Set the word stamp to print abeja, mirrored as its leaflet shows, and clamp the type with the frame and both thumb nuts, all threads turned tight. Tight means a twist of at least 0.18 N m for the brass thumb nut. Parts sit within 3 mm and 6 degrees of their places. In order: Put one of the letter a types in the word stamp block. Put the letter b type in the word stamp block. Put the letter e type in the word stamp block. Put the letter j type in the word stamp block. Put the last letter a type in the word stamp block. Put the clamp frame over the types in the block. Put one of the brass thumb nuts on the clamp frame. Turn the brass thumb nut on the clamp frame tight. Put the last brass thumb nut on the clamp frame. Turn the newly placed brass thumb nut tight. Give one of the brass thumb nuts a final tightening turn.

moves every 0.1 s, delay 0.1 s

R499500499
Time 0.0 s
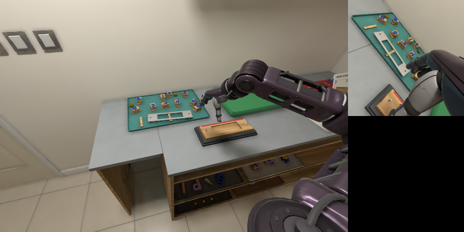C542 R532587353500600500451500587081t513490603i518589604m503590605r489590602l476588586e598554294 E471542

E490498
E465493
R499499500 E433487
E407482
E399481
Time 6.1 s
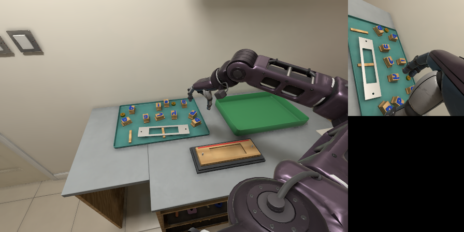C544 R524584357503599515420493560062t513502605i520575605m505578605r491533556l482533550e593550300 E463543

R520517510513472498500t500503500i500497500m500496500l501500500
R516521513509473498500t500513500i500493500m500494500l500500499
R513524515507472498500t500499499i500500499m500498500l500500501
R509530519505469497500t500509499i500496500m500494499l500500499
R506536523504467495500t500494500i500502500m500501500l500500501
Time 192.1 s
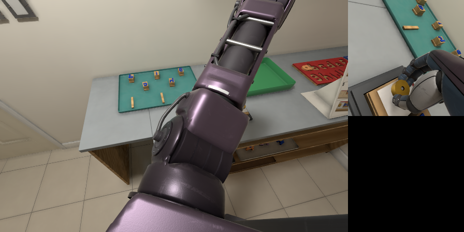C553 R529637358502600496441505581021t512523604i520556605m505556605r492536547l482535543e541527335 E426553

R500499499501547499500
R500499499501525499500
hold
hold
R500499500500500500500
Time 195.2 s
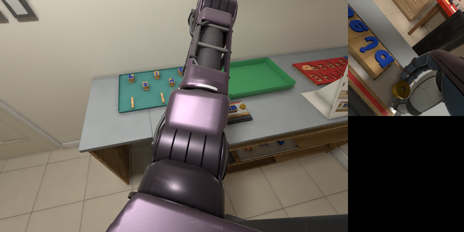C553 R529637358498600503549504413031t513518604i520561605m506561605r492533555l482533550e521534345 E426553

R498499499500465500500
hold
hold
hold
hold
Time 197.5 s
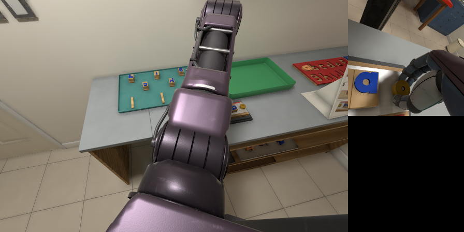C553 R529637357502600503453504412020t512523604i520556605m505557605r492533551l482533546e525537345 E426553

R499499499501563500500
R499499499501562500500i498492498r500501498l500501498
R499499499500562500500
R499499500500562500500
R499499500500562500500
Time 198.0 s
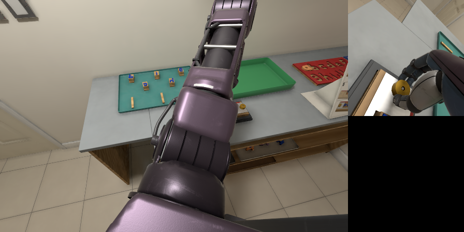C553 R529637357504600499400504502020t512523604i520556605m505557605r492534549l482534544e531533342 E426553

R499499500501562500500r500501499l500501499
R499499500500560500500
R499499499499557500500e497493499
R499499500500558500500
R499499500500559499500r499501499
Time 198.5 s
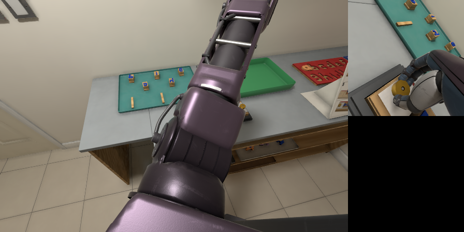C553 R529637357501600496452504588020t512523604i520556605m505557605r492535548l482535543e537527338 E426553

R500499499500542499500
R500499499500520499500
hold
hold
hold
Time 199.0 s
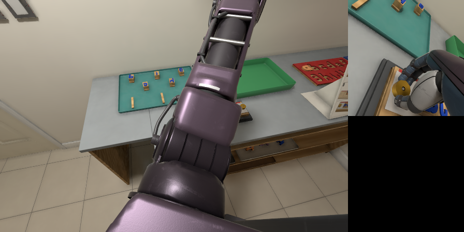C553 R529637357500600496499504600020t510523604i520556605m505557605r491536547l482535543e532527339 E426553

R500499499500499500500t504511498i499495499m500495499
R500499500501497500500t501502500i500499500m500499500
R500499499502491500500t500498500i500502500m500502500
R500500499502483500500t500496500i500504500m500504500
R500500500504469501500
R500500500505456502500m500501500
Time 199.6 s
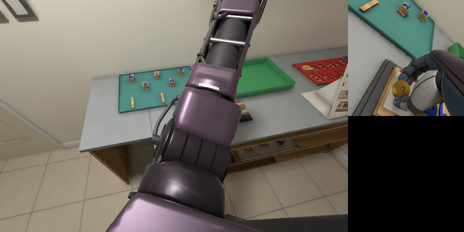C553 R529637357500600497486503599025t510521604i521558605m505559605r491536547l482535543e533527339 E426553

R500500499503448502500
R500500498501450500500t500499500r500499501l500500501
R500500498500467500500t501499500r500498503
R499500498499487500500t502499500i499501500r500499505l501498504
Rt502499500l501498505
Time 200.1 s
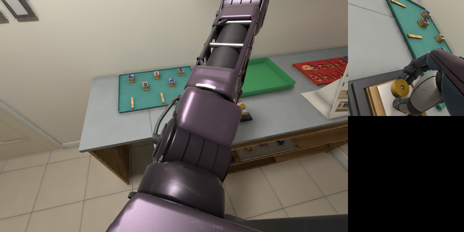C553 R529638357498600502422498562029t510519604i521560605m505561605r491535548l481535543e535530340 E426553

R499499499500500500500r500500502
Rr500500502
Rl500500501
Rt501505500i500495500m500495500r500500503l500500502
R498501499
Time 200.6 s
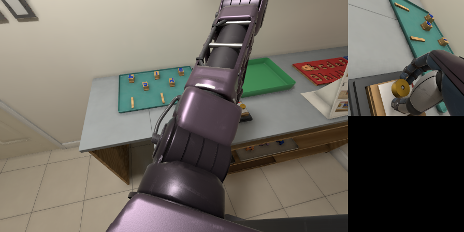C553 R529637357498600501420498561030t512518605i520561605m505560605r491534553l482533548e535530340 E426553

R498501499500501500500t500505500i500495500m500495500
R499500499500502499500t500505500i500501500m500501500
R499500499500507499500t501513496i499493498m500493497r500500499l500500499
R499500499500514500500t503526490i498486496m499486494r500500497l500500498
R499500499500519500500t505535483i498480493m499480491l501500498
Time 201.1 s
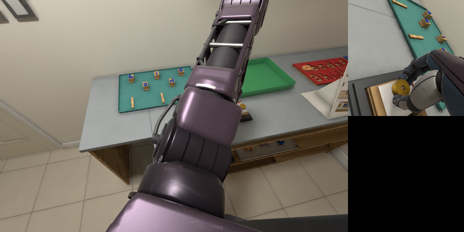C553 R529638357499600501425499566022t512523604i520557605m506558605r491534555l482533549e535530340 E426553

R499500499501521500500r500500498l501501498
R499500500501521500500t506534483i497481493r500500498l501501498
R499500500500521500500r500500498
R499500500500521500500t510534483r500500498l500500498
R500500500500521499500
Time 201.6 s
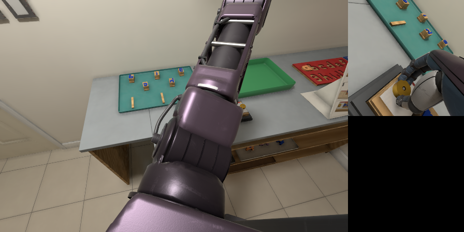C553 R529638357499600502453498588019t507524604i520555605m506557605r491534551l482534546e535529339 E426553

R500500500500520499500t512535482m498480491r500500498l500500498
R500500500500521500500
R500499500500521500500
R500499500500521500500t513535482m501482492r500501498l500501498
R500500500500517500500
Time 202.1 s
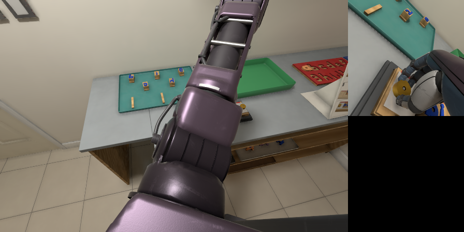C553 R529638357500600502487498599018t508525604i520555605m502555605r492534549l482534544e534529340 E426553

hold
hold
hold
R500499500500499500500t510527488i498486495m502487494r500501500
R500499500500497500500t504510498i499495499m501495499
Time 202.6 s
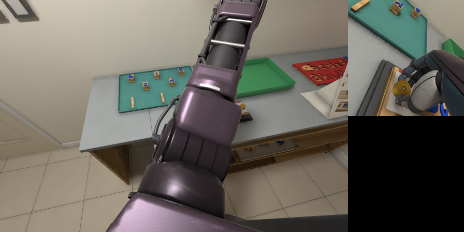C553 R529638357500600502498498600018t509524604i520555605m502555605r492535547l482535543e533529340 E426553

R500499500500492500500t500499500i500501500m499501500r500499500
R500499500501484500500t499497500i499503500m499503500r500499500
R500499500501472500500t499496500i499505500m499505500
R500499500500462500500t501494500i499506500m501506500r500500503l500499503
R500499499500456500500t503495500i500503500m502503500r500499503
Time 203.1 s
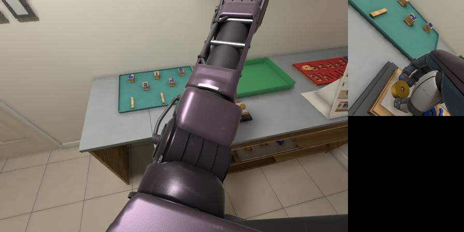C553 R529638358499600502469498595027t509519604i520559605m502559605r492535547l482535543e534529339 E426553

R500500498500458500500t503498500r500499506l501498505
R500500498500473500500t502501500m502499500l500500503
R499500498499489500500l500500503
Rt501501500m501500500r500500502
hold
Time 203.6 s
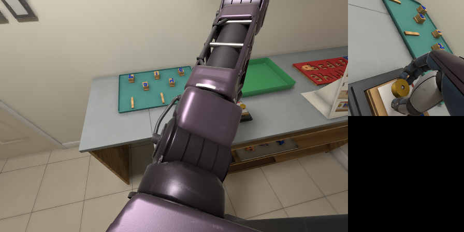C553 R529638357498600501428498570031t512517604i520561605m505561605r492534554l482534548e535530339 E426553

Rr500500502l501499501
Rl501499501
hold
R498499500
R498499501
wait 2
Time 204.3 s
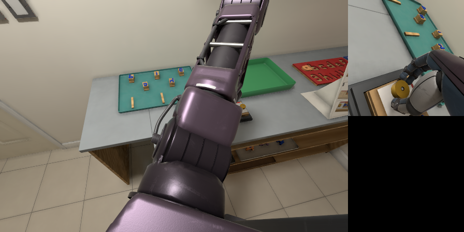C553 R529638358498600501428498570031t512517604i520561605m505561605r492533556l482533550e535530339 E426553

R499500499
hold
R499500499501500499500t500510500i500490500m500490500
R499501498t501509498i499496499m500496499r500500499
R499501498501501500500t500503500i500497500m500497500
R499501499500503500500t501508498i499495499m500496498
R499500499500507500500t502521493i499487497m500488496r500501498l500500498e504500498
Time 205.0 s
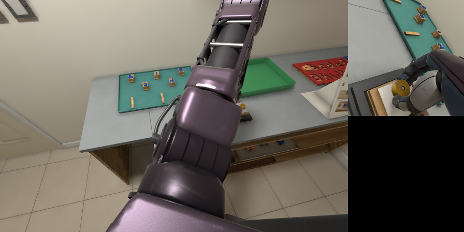C553 R529638357499600502429498570023t512522604i520558605m505558605r492533555l482533550e535530340 E426553

R499500499500512500500t504534485i498481493m499482492r500500497
R499500499500516500500t505535483i497481493m499482492
R499500499500517500500m499482492r500500498l501500498
R499500499500517500500r500500498
R499500500500518500500t509534484r500500498l501500498
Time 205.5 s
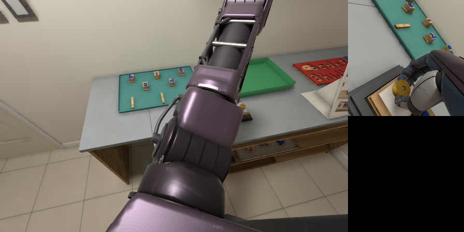C553 R529638357499600502445498584019t509524604i520555605m505556605r492534552l482533547e536529339 E426553

R499500500500518499500i497482493m500481491r500500498l500500498
R500500500500518499500
R500500500500518500500t513534483r500500498l500500498
R500500499500518500500
R500500499500519500500t515534483m496480491r500501498l500501499
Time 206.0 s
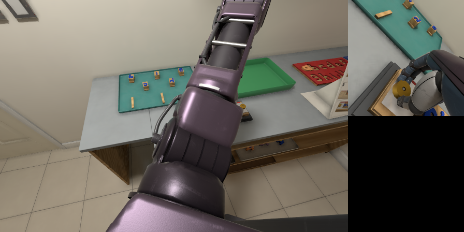C553 R529638357500600502473498596018t506524603i521553605m509556605r492533549l482533545e535529339 E426553

R500500499500519500500
R499500498500514500500t518534483m494480490
hold
Rt520533484r499501499l500501499
R498499499500501500500t519533483i496481492m504489495
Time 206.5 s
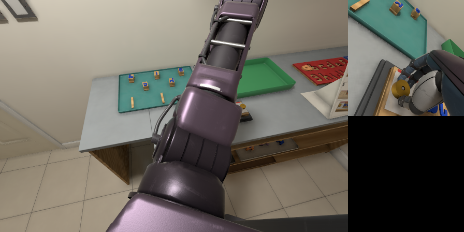C553 R529638357500600502498498600015t505525603i521555605m501552603r492534548l482534544e533529340 E426553

Ri496478491m504494498
hold
Rt511525490i496482494m501495498r500501500
R494500500500498500500t503509497i495493498m500499499
R494500500500496500500t499499500i497501500m499502500r500499500
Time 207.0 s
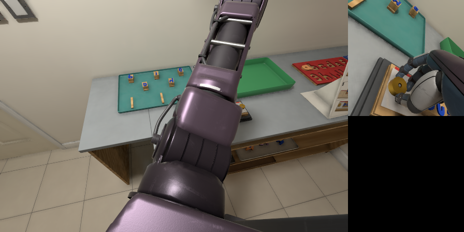C553 R529638357501600502499498600013t511526603i526556605m504548603r491535547l482535543e533529340 E426553

R494500499500490501500t499497500i498503500m499504500r500499500
R495499500500483501500t500496500i499505500m499506501
R496499500500472500500t502493501i499506500m500510502r500500503l500499501e508499496
R497499500500461500500t504493501i499503500m501510502r500499503l500499505e509500496
R499499499500456500500t505494501i499499500m503507502r500499506l500499504
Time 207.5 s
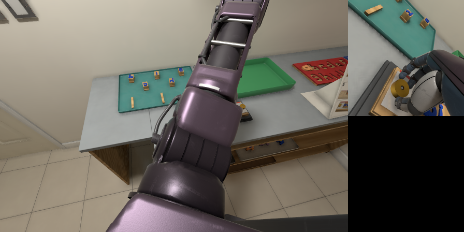C553 R529638357500600502482498598024t509521603i522561605m502554603r492535547l482535543e534529339 E426553

R501499499500458500500t503498501m502502501
R501500498499472500500t500501500i499498500l501499502
Rr500500502l501499502
Rl501499502
Rt499501500r500500502
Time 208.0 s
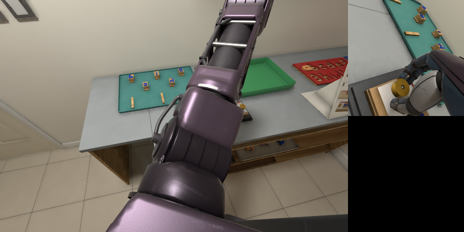C553 R529638357499600501429498570032t513516605i520561605m505561606r492533553l482533548e536530339 E426553

Rt500501500l500500501
R498500500t500510500i500495500m501494500
R497500500t500506500
R497500499501501500500t500505500i500494500m500494500
R498501499501502500500t501506498i500496499m500496498
R498501499500506500500t503521493i499490497m499490496r500500498l500501499
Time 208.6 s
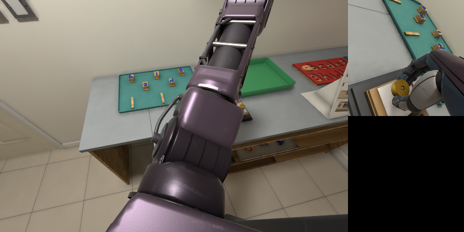C553 R529638357499600501429498570024t512521605i520558606m506558606r492533556l482532550e536529339 E426553

R498501499500512500500t505534485i498484495m499484493l501500498
R498500499500517500500t506537482i497482494m499483492r500500497l501500498
R498500499500518500500i497481493m500482492l501500498
R497500500500518500500r500500498l500500498
R498500500500518500500t511535482r500500498l500500498
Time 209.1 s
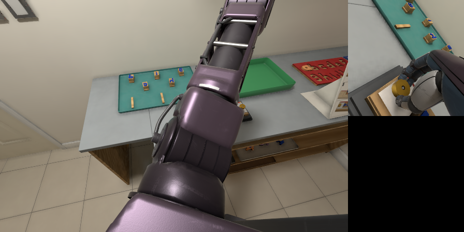C553 R529638357499600502445498584018t508524604i521555605m505556605r492533553l483533547e536529338 E426553

R498500499500518500500t512536482m498482491r500500498l500500498
R498500499500518500500
R498500500500518499500t516534483i496485494r500500498l500501498
R499499500500518499500t518533484m499483492r500500498
R499499500500518500500t518532485i496487495r500501498
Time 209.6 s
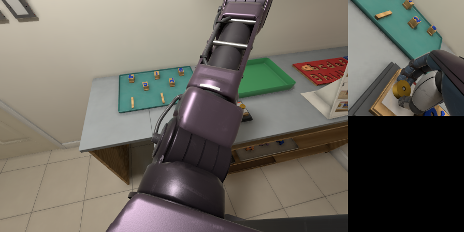C553 R528638357500600502473498596017t504525603i522553605m505556605r492533550l482533545e535529339 E426553

R499500500500518500500m500484493l500501499
R500500500500514500500t518531485
R500500500500508500500r500501499
Rt519531485l500501500
hold
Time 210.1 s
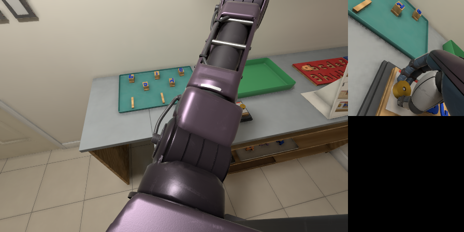C553 R528638357500600502498498600018t505524603i522553605m506556605r492534548l482534543e534529340 E426553

Rt520532485r499501499
Rt514525491i497490497m498487495
R500500500500500500500t506509498i499497499m499495498r501500500
R500500500500498500500t500499500i500501500m500501500r501499501
R500499500500492500500t500497500i500503500m501503500
R500499500500484500500t500496500i500505500m501505500e505499497
R500499500501472500500t504493500i500507500m500506500r499500502l500500502
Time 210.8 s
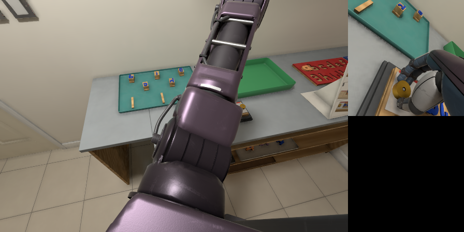C553 R528638358500600502493498600023t505521604i522555605m506558605r492535548l482535543e534529340 E426553

R500499499501462500500t506494500i498505500m499502500r499501504l500498504
R500499499500457500500t506497501r499500504l501497504
R500499499499458499500t504501501m499498500r500500502l501498504
R501500498499472499500r500500502l500500503
R500500498500489500500
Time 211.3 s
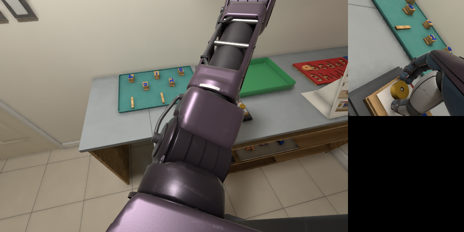C553 R528637358499600502441498581034t511515604i520561605m506562605r491535552l482533547e537529338 E426553

Rr500500502
hold
R498500499500500500500
Rr500499501
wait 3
R498500499t500506500i500490501m500495500
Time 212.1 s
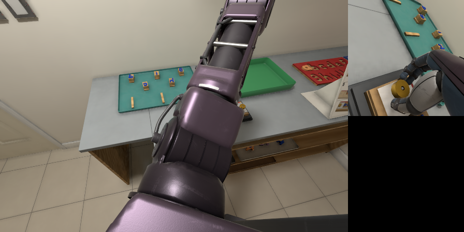C553 R529637357499600502428498570032t512517605i520561605m505561605r492534555l482533550e537529338 E426553

R498501499
R498501499500502500500t500507500i500495500m500495500
R499501499500504500500t500504500i499499499m500495500
R499501499500509500500t501509498i499492498m500496499
R499501499500514500500t503523492i498484495m500490495r500500498l501500499
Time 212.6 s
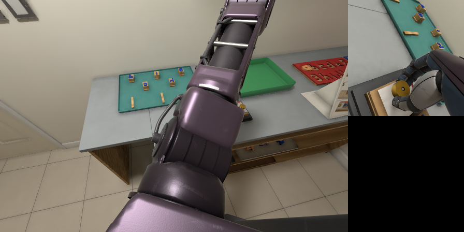C553 R528637357499600502431498572023t511520605i520557606m505556606r492534555l482533550e537529338 E426553

R499501499500518500500t506534484i497478492m499484491l501500498
R499501499500519500500t507537482i496478491m499482491r500500497
R499500500500518500500t509536482l500500498
R499500500500518500500r500500498l500500498e500500500
R499500500501518500500t513535483i494482492r500500498
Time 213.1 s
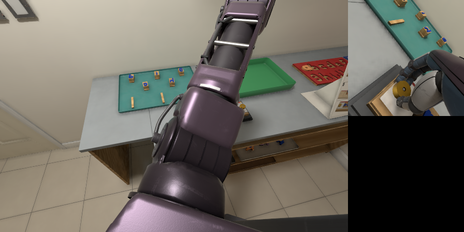C553 R528638357499600501455499590018t506524604i523551605m506556605r492534552l482533547e537529338 E426553

R499500500501518500500t515532485i494484493m498483492r500500498l501501498
R499500499500518500500t516529487i495484494m499485493r500500498
R499500499500518500500t517527489i496485494m499487494r500500498l500500498
R500500500500518499500t515526490i496486495r500501498l500500498
R500500500500517499500
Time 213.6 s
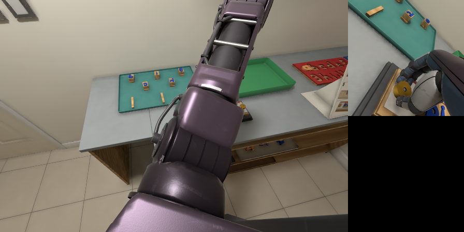C553 R528638357499600502485498599018t507523604i521551605m505556605r492534549l482534544e536529339 E426553

R500500499500512500500t515526490l500501499
R501500499t515527489r500501499
Rt503526489i498488495m500484493
Rt493514493i499489495m501488495
Rt493509496i499488495m500488495r499501499
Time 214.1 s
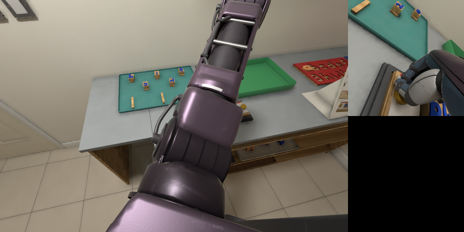C554 R528638357500600502499498600000t524542598i518546604m504552603r492535547l482535543e535529339 E426553

Rt494506497i499491496m500490496r499501500
Rt492494503i499501500m500498499r500500501l500500501
Rt491479506i501512502m501507501r500499504l501498505
Rt491474506i501516501m501510501r500498507l501498506
Rt489470506m501510501
Rt487467505i500507500m500506501l500500503
